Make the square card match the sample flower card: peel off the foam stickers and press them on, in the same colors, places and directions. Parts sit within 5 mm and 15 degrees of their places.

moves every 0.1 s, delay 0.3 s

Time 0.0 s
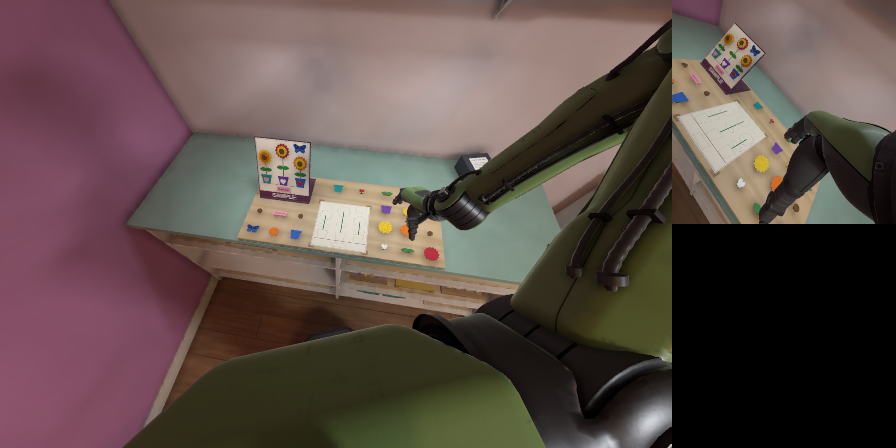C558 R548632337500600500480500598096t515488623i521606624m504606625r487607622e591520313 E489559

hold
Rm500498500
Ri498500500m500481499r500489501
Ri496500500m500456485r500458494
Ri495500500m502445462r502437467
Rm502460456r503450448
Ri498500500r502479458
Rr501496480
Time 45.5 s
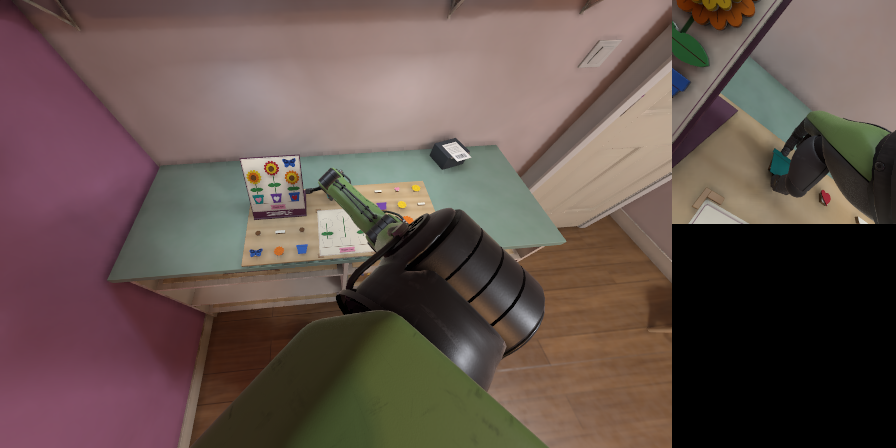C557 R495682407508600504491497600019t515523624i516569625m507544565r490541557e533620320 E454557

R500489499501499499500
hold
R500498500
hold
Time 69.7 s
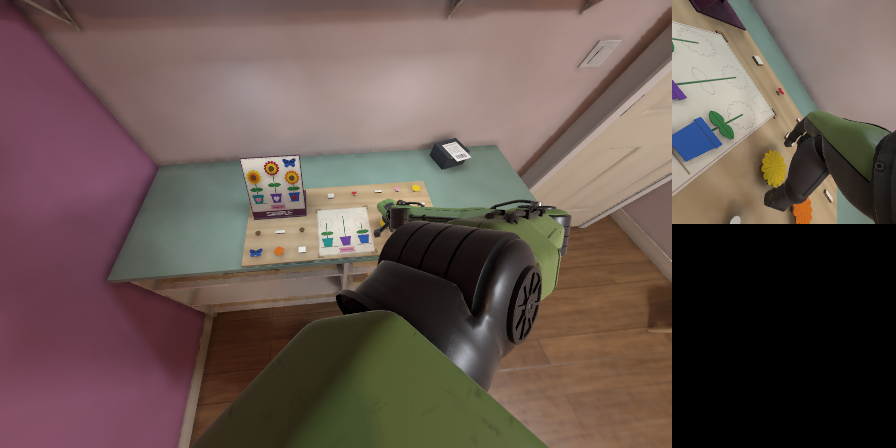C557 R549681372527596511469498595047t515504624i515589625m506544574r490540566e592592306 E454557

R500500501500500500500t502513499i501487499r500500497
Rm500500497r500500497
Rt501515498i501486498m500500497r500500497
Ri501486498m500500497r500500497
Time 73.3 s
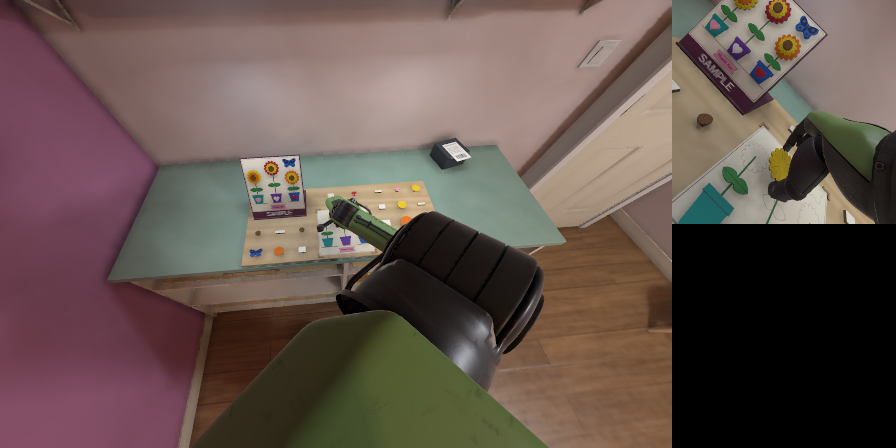C557 R497677373506599510469492595032t515514624i515579626m506544568r490542560e562623298 E454557

R496507500
R499503499499500500500
R500500499500500500500
hold
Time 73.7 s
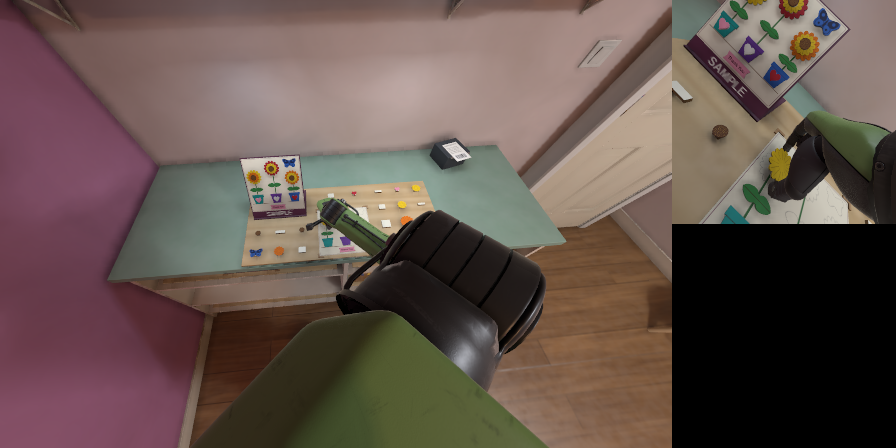C557 R491681373506600505470497595033t515514625i515579626m506544569r490541561e551627298 E454557

Rt500503500i501497500
R500501500t500501500i500499500
R501502500t500499500i500501500
Rt500498500i500502500
R500499499t500497500i500503500
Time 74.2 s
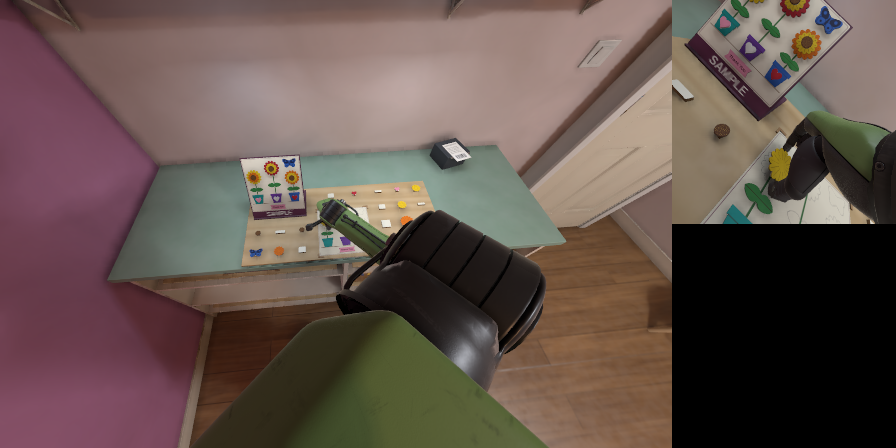C557 R491682373506600504470497595033t515514625i515579626m506544569r490541561e551627298 E454557

R501494496t500495500i500504500
R502490494i500504500m500500502r500500502
R501492495501499500500m500500504r500500503
Rm500500504r500500504
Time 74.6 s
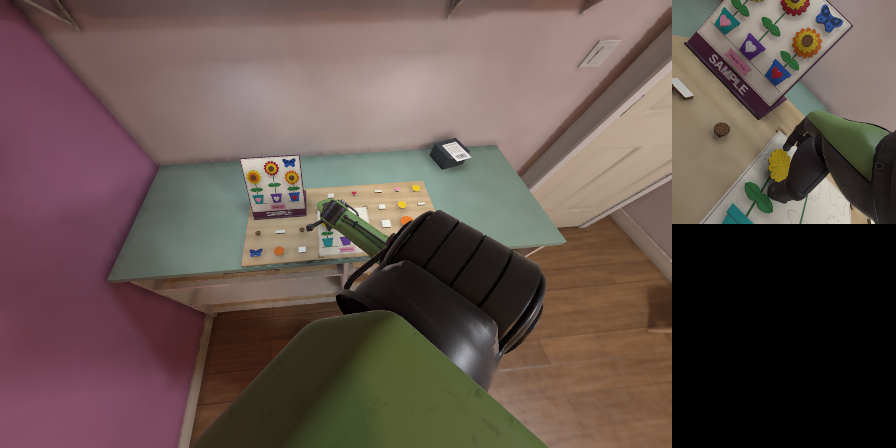C557 R491682373506600504470497595036t515512625i515581626m506544569r490541561e551627298 E454557

R500500500500500500500m500500503
hold
R500500498499500499500m500500501
R504502487497500497500
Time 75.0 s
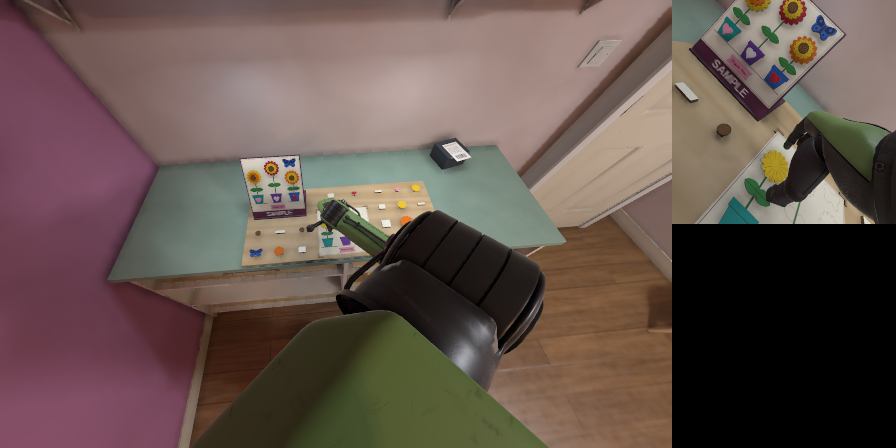C557 R492679371506600505469497595042t515508625i515585626m506544572r490541564e553627297 E454557

R508505478494501495500
R507509483495501496500
R502511494497501498500
R499508499498500499500
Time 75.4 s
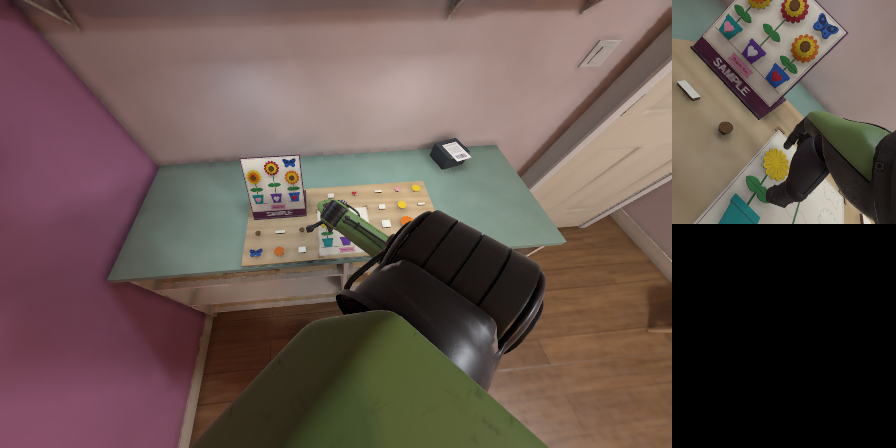C557 R493680369508600503470499595042t515508625i515585626m506544574r490541566e553627296 E454557

hold
R500507500i501501500
hold
hold
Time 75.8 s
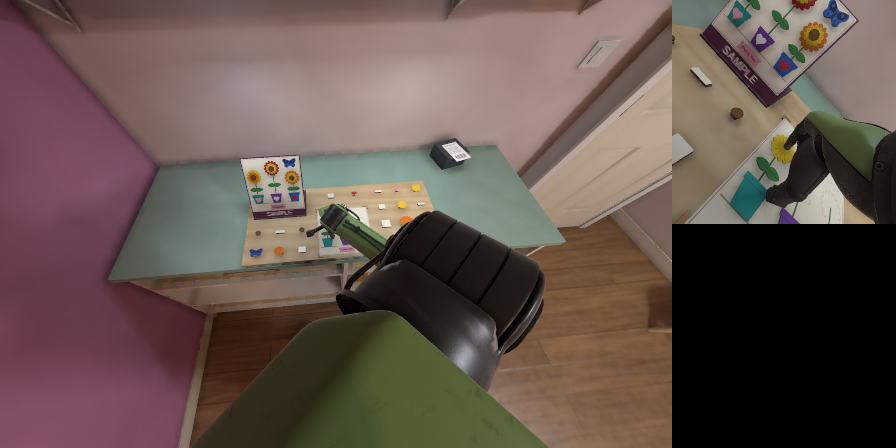C557 R494682365511599499471504595042t515508625i514584625m506544574r490541566e553628295 E454557

R500498498499500499500t500497500i501507500
R502489498501500499500t501496500i502509500
R512485498502501499500i501506500
R526488496502503497500t500498500i500501500
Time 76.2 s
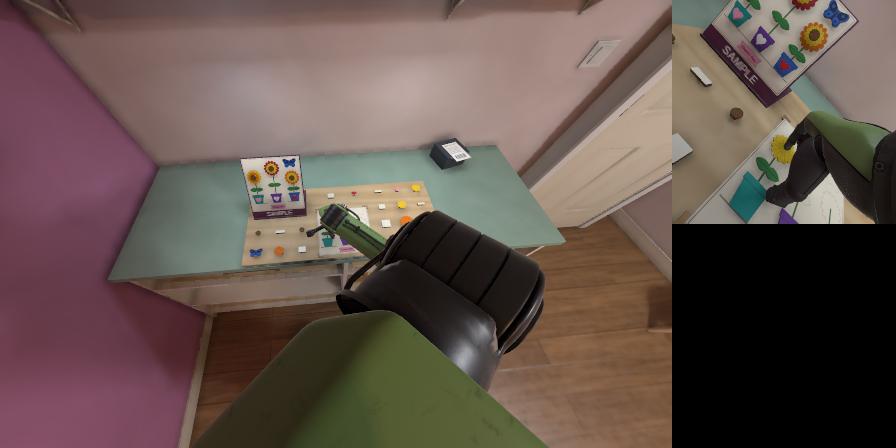C557 R494682366511599499470504595041t515508625i514583625m506544574r490541566e553628295 E454557

R539492495502504495500i499499500
R547495495502505494500
R550498495501506493500
R551499495501507492500
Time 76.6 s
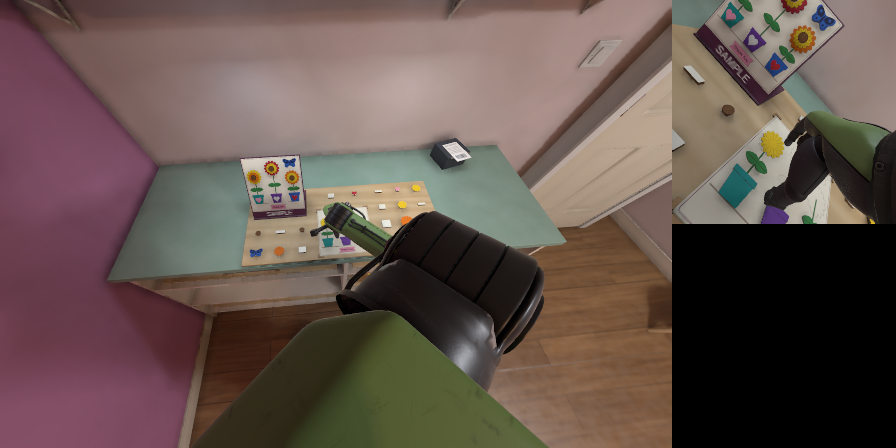C557 R500677364514599501472503596049t515504625i516592625m506544574r490541566e560625295 E454557

R551500495501507492500
R551500495501507491500
R551500496501507491500
R550500496501506491500
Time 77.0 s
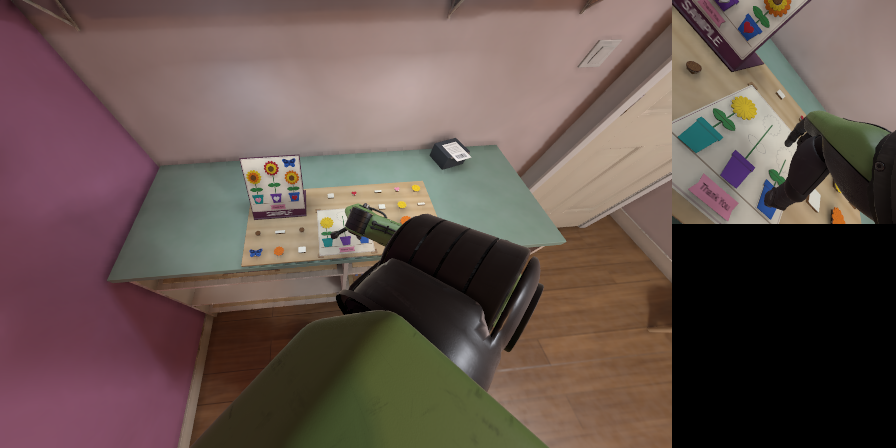C557 R522676362524597502481503598049t515503625i515591625m506544574r490541566e577614297 E454557

R551501495501507491500
R551501495501507491500
R551500495501507491500
R551500495501507491500
